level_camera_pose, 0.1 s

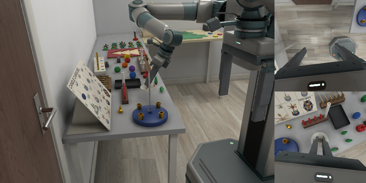R 36 455 1084, -42 88 20, 43 0 90, 17. L 243 281 518, 0 100 0, -22 0 97, 128. Base. Camera 541, -2 42 91, 100 4 0
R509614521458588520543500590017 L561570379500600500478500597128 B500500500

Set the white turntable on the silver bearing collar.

R509599513458588520543500590000
